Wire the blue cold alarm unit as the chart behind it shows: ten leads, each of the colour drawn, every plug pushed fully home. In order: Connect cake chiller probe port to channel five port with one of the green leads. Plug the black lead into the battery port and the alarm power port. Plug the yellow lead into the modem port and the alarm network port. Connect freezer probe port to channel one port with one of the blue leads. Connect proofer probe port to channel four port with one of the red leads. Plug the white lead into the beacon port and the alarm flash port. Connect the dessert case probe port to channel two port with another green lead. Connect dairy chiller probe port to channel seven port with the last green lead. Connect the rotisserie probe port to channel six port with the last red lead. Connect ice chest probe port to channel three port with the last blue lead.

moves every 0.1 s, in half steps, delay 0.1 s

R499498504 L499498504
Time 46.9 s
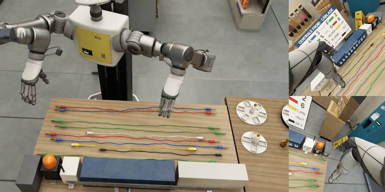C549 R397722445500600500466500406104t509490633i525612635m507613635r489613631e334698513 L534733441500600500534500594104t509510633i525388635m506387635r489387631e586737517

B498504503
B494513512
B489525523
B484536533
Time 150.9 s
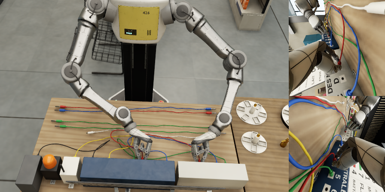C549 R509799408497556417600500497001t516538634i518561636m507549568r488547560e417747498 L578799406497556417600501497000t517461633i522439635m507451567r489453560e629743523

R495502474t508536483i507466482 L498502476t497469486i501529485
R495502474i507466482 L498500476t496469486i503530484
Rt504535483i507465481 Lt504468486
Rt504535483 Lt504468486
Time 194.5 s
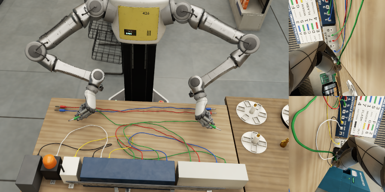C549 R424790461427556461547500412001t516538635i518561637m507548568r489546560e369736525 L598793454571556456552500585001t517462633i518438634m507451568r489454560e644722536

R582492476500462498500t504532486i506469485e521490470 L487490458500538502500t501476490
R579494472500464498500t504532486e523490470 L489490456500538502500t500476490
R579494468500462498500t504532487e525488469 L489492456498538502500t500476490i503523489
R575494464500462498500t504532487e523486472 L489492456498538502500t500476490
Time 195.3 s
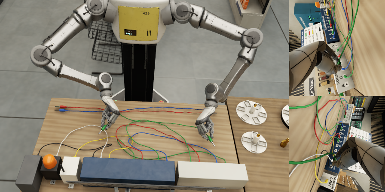C549 R463788445461555426589501454001t516538635i517561637m507549567r488547560e379731512 L591789433533555423592500540000t517461633i520438634m507451568r489454560e646718538

R547500441502466498500t505532486 L497500458500532500500t500476490
R541504439502464498500t505532487 L501504462500532500500t499476490
R537508439500462498500t505532487e520498484 L501510466500534500500t499476490
R523512446500468498500t505531487 L497510470500530500500t499476490
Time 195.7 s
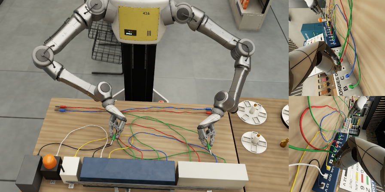C549 R475789431482556419598501479001t516538635i517561637m507549567r488547560e383729507 L589790423512556418599500514000t517461633i520438634m507451568r489454560e642741543

R509518456500478498500t505532486 L498510478500522500500t499476490
R499518470500488498500t505532486 L496506486498512500500t498481493i501519492
R498512484t505532486 L496504494t496489496i499511496
R496506494t504527490i505474489 L498500498t496491497i499509497
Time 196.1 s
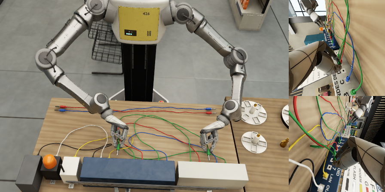C549 R480792421497556417600500497001t516538635i517561637m507549567r488547560e387732505 L589793418497556417600500497001t517462633i520438634m507451568r489454560e635751539

Rt503518494i503482493 Lt496491497
R498498500t503516495i503484494 Lt496490497
Rt503517495 Lt496489497i502511496
Lt495489497
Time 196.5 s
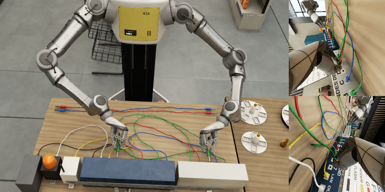C549 R479793420497556417600500497001t516538635i517562637m507549567r488547560e387733506 L589794417497555417600500497002t516463633i518438634m507451568r489454560e634751538

Lt495489496
Lt495489496
R496498502 L498496502t495489496
Lt495489497
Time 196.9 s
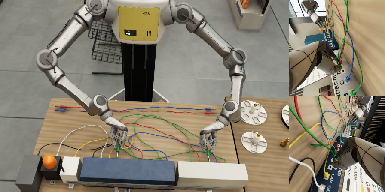C549 R479793420497556417600500497001t516538635i518562637m507549567r488547560e387733506 L589794417498555417600500497002t516463634i518438634m507451568r489454560e634751538

Lt495489497
Lt495489497
Lt495489496
R498502502 L498502500t495489496i501510497
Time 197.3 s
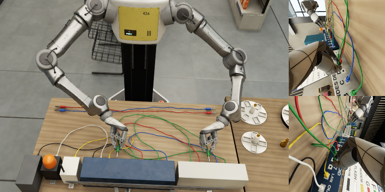C549 R479793420497556417600500497001t516538635i518562637m507549567r488547560e387733506 L588794417498555417600500497002t516463634i518438634m507451568r489454560e635751538

R498516498 L498514496t495489496
R498526494 L498524490t495489496
R500526488 L498524486t495489496
R500518486 L498518486t495489497i502511496
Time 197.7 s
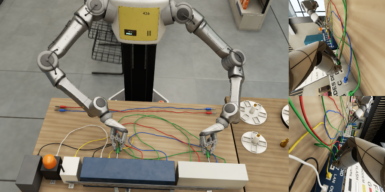C549 R479797419497556417600500497001t516538635i518562637m507549567r488547560e388737506 L588797416497555417600500497002t516462634i518438635m507451568r489454560e632753537

R498510488 L498508488t495489497
R498500488 L498500488t495489497
R498496490 L498498490t495489496i501510496
R498498490 L498496490t495489496
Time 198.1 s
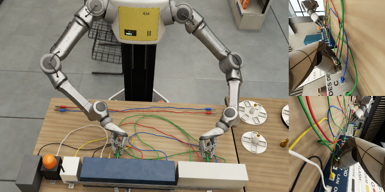C549 R479800416497556417600500497001t516538635i518562637m507549567r488547560e390740506 L588800412497555417600500497002t516463634i518438635m507451568r489454560e629755534

R498498490 L498496490t495489496
R498498492 L498498492t495489496
R498496496 Lt495489496
Lt495489496
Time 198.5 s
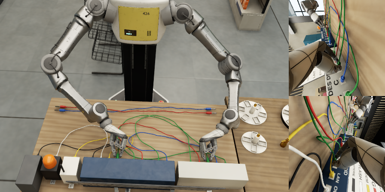C549 R479800413497556417600500497001t516538635i518562637m507549567r488547560e392740506 L588800409497555417600500497002t516463634i518438634m507451568r489454560e628755532

R500498502 L498496502t495489497
Lt495489497
R498498500t504519493i503481493 L498496500t495487496i502512496
R498498494t504520493i503480493 L498496494t495486495i502513495
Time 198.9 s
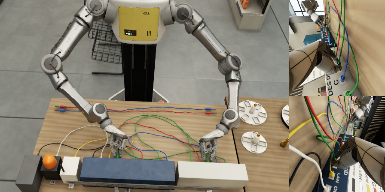C549 R479800413497556417600500497001t516537635i518562637m507549567r488547560e392741506 L588800409498555417600500497002t516463634i518438634m507451568r489454560e628755532

R500498488 L498498486t495485495
R500498484 L498498482t495483494i503516494
R496500480t504522492i503477490 L500500482t495480492i503520492
R496500478t505525490i504473488 L498500482t495476491i503523490
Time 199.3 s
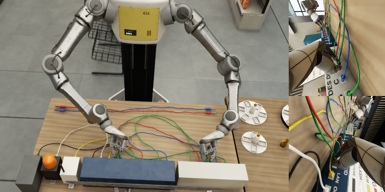C549 R479800411498556417600500497001t516538635i518562637m507549567r488547560e393741505 L588799408497555417600500497001t516462634i518438634m507451568r489454560e626755529

R498502480t506529488i504470486 L498500478t496473489i504526488
R498502476t506532486i503467483 L497500474t497470487i505528486
R497502470t507536484i506465482 L497502474t497468485i503529484
R497500466t505538483i508463480 L499500474t497468485i505529484
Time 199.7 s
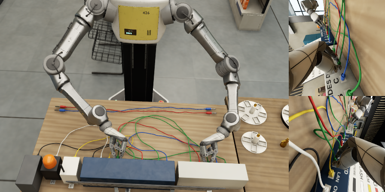C549 R479800409498556417600500497001t516538635i518561636m507548567r488547560e395742504 L588800405497555417600500497001t517462634i519439634m507451568r489454560e623756526

R498500476t505538482i507463480 L498500476t504467485i505528485
Rt505538482 L498500476t504468486i505528486
Rt505538482 Lt504468486
Rt505538482 Lt504468486
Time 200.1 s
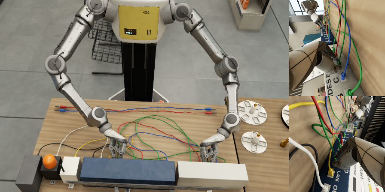C549 R479800407498556417600500497001t516537635i518560636m507548567r488547560e397742503 L588800403497556417600500497000t517462633i518439634m507451568r489454560e622755524

R498502480t505538482 Lt504468485
R498502482t505538482 L498500482t504468485
R498502494t505538482 L498500492t504468486
R498502502t503526490i504475489 L498500500t502478492i503519492
R498502502t501506498i501494498 L498500500t501495498i501505498
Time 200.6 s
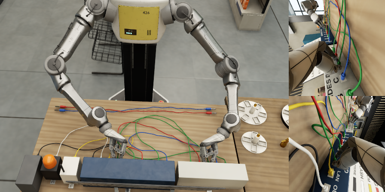C549 R479800407497556417600500497001t516538635i518560636m507548567r488547560e396742504 L588800404498556417600500497001t517462633i518439634m507451568r489454560e623755525

Rt500499500i500501500 Lt500500499i501500500
Li500499500
Lt500499500
Rt500500499i500500499 Lt500500501i500499500
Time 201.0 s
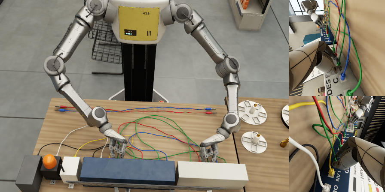C549 R479800407497556417600500497004t516535635i518563637m507548567r488547560e395742504 L588800403498555417600500497004t516464633i518437634m507451568r489454560e623755526

Rt500497499i500503499 Lt500502500i500497500
Rt499494499i499508499m500499505r500498504
Rt499494500i498509499r501497507
Rt500497500i499505500m500499508r501497507 Lt500502500m500500502r500501502
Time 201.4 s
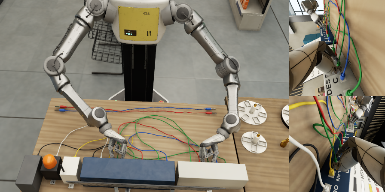C549 R479800407497556417600500497010t515532634i517568635m507548570r489546562e395742504 L588800403498555417600500497007t516466633i518435634m507451568r489454560e623755526

R498494504t500499500r500499506 L500496504i499498501r500501505
R498486508i500499500m499501504r500500504 L498490508t500502501i499497501m500501507r500501506
R498478514500502500500m499500502r500500503 L498482512i499497501m500501504r500501506
R501468528500508500500t500501500m500500502 L498474520m500501507r500501505
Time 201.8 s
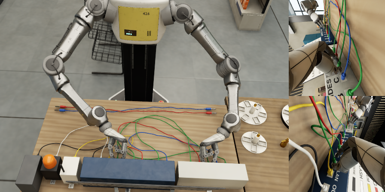C549 R479798408497556417600500496013t515530634i517571635m507547577r489544570e395741504 L588799404498555417600500497010t515468634i517432635m507452572r489455566e624755527

R501460540500514500500m500500502 L499468528m500500506r500501504
R495464552500520500500m500500502e484450492 L501466538m500500506r500501503
R485470560500524500500m500500502e482456496 L501468544m500500502
R471480561500526500500 L501476548m500500501
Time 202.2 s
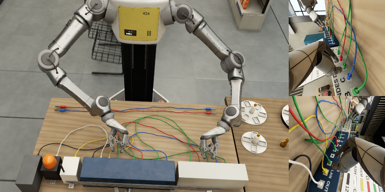C549 R478791417487556418599500485011t515531634i517571635m507547579r489543571e390731503 L588793411498555417600500497011t515469634i517430636m507453579r489457571e630751532

R459490557500526500500 L501482550
R453494553500526500500 L503488552i500499500
R451496553500526500500 L505492554
R451498551500526500500 L507494552
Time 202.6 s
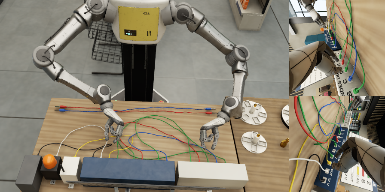C549 R469789429472556422594499466011t515531634i517571635m507547580r489543571e384728506 L589789422498555417600500497011t515469634i517430636m507453580r489457571e638748541

R449498549500528502500e480502516 L507494552
R449498549500528502500 L505496554
R447500549500526500500 L507496554500498500500
R447500547500526500500 L507498554500490500500
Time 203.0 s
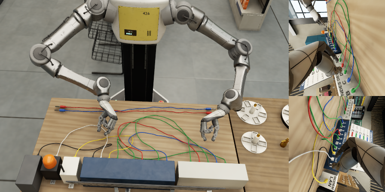C549 R457788440457556429585500448011t515531634i517571635m507547580r489543571e379728511 L591789433498555417600500497011t515469634i517430636m507453580r489457571e643745551

R447500547500528502500 L505498552500480500500
R447500547500528502500e486508516 L501498552500470500500
R447500547500526500500 L499498552500464500500
R447500545500526500500 L499498552500464502500
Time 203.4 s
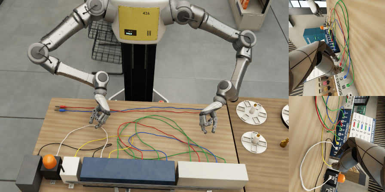C549 R445788451444556439573500432011t515531634i517571635m507547580r489543571e374731516 L593789444513556418599500516011t515469634i517430636m507453580r489457571e649738560

R447502545500528500500 L501496552500464502500
R447502545498528502500 L505498552500462500500
R445502545500526502500e488510520 L507500552500462498500
R445500545500526502500e486506520 L507504552500462498500
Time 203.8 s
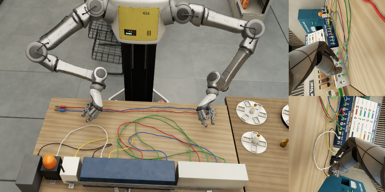C549 R433789461433556451558499419011t515531634i517571635m507547580r489543571e370734522 L595789455535556425590501543011t515469634i517430636m507453580r489457571e653716557

R447500545500528500500e484508522 L505504552500462498500
R447502545500528500500e486512524 L503504552500462498500
R445504545500526502500e488510524 L503504550500462500500
R445506545500526502500e485508526 L503504550500462500500
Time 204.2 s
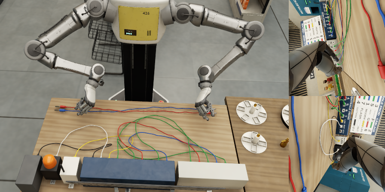C549 R421789472425556466541500409011t515531634i516571635m507547580r489543571e367735527 L597789467555556438575501566011t515469634i517430636m507453580r489457571e653717557

R445504545500526500500e485506528 L501506550500462498500
R445506545500528500500e485506528 L503506548500462498500
R447508545500528502500e485506526 L503510546500462498500
R447510543500526502500 L503514546500462498500
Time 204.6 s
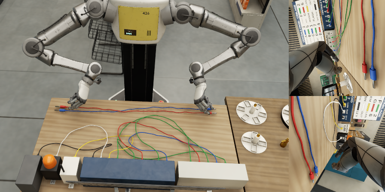C549 R409790482420557481522500402011t515531634i516571635m507547580r489543571e362736534 L599791479570556456553501585011t515469634i517430636m507453580r489457571e651726556

R449514541500526502500 L503520540500462500500
R455522537500526500500 L501528528500460500500
R467530529500524500500 L500534516500460498500
R482532514500518500500 L498534504500462498500
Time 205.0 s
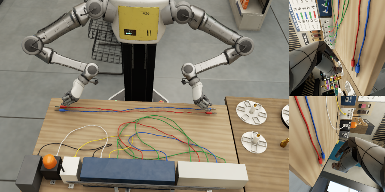C549 R398795492417556497503500400011t515531634i516571635m507547580r489543571e359737541 L600796487579556478527501596011t515469634i517430636m507453580r489457571e646740554

R494530504500512500500e512546518 L498526498500464500500
R498522502e510542520 L498518496500472500500
R500514504 L498510498500482500500
R500504502
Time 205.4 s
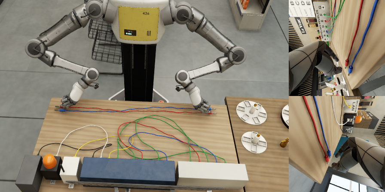C549 R397800493418556504495500400011t515531634i517571635m507547580r489543571e361745544 L601800487583556496505500600011t515469634i517430636m507453580r489457571e638754550

hold
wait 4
L500500502
hold
hold
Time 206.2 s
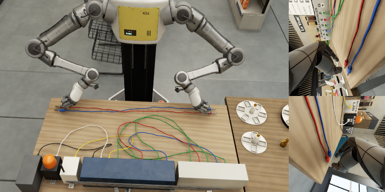C549 R397801493418556504496500400011t515531634i517571635m507547580r489543571e361746545 L600801487583556498502500600011t515469634i517430636m507453580r489457571e637756549

R516514508e519554528 L486514496
R530530511e533592547 L474528495500502500500
R526536513e533574533 L476532496
R516532508 L486530498
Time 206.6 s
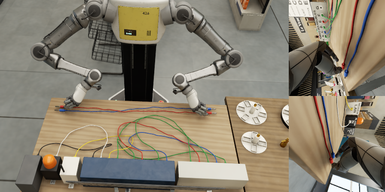C549 R401805494418557504495500400011t515531634i516571635m507547580r489543571e364756550 L597805486583556498503500600011t515469634i517430636m507453580r489457571e634759548

R508522504 L494524500
R502514500 L498514502
R498506496 L502506506
R496502492500500500500 L504504512
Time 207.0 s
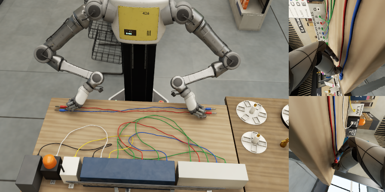C549 R402809494417556504495500400011t515531634i516570635m507547580r489543571e367761552 L596809486583556497503501600011t515468634i516429635m507453580r489457571e632762548

R494502488t500504499i500497499 L506504514i500501500
R492502490t501510498i501492498m500500497r500500497 L506504512t500503501
R488502498t501515496i502489497 L510504506i500502500
R484502506t501513497m500500496r500500497 L516504500t499505501
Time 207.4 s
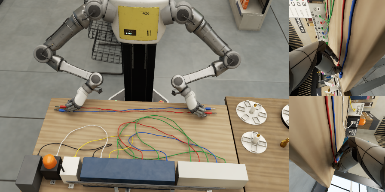C549 R401809492417556504495500400005t516534633i517564633m507547578r489544569e367760551 L596809488583556497503501600009t516466634i516429636m507453580r489457571e633761549

R480504508t500508498i500497499m500500497r500500497 L522504498i500502500
R480504506t500507498i500497499m500500497r500500497 L524504498t500500501i500503499
R486504502t501514495i502488496m500500497r500500497 L516504502t501493498i501507498
R492504500t501517494i503484494m500500497r500501497 Lt502482495i503516495m500500497r500499497
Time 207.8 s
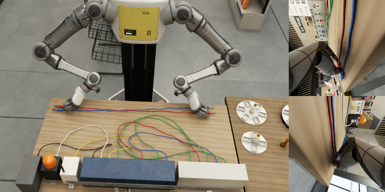C549 R398809493417556504495500400000t517541632i518560632m507547574r489544566e365758553 L600809487583556497503501600011t515470635i516432635m507453580r489457571e635759550

Rt501520492i503483493m500500497r500501497 L504506504t503472490i504525491r500500497
Rt502521492i503482492m500500497r500501497 L502506504500500500500t502474490i504523490m500500496r500500497
Rt502522491i504481491m500500497r500501498 Lt503475490i504520491m500500497r500500497
Rt502522491m500501497 Lt502475490m500500497r500500497
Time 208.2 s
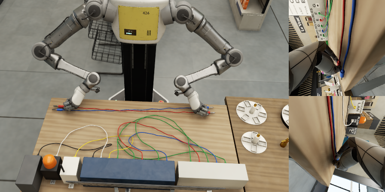C549 R397809493417556504495500400000t517542632i518559633m507547571r489545562e364758553 L601809487583556497503501600001t516463633i518439633m507453576r489456568e635759551

Rt502522491i504480491r500502499 Lt502476491i500520491m500500497r500500497
Rt502522491 Lt502476491m500500497r500499497
Rt502522491 L496516504t502476491m500500497r500499497
Rt502523491i504479491 Lt502476490m500500497r500499497
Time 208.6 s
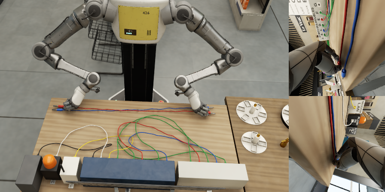C549 R397809493417556503495500400000t517542632i518559633m507548568r489547561e365758553 L601808487583555497502502600000t516463633i523440634m507453572r489456564e636759550

Rt502523490 Lt502476490m500500497
Rt502524490i504479490 L496514504t502476490m500499498r500499498
R498498502t502524490i504479490 L496512504t502476490m500499498
R500494504t502524490 L496508504t502476490m500499499r500499499
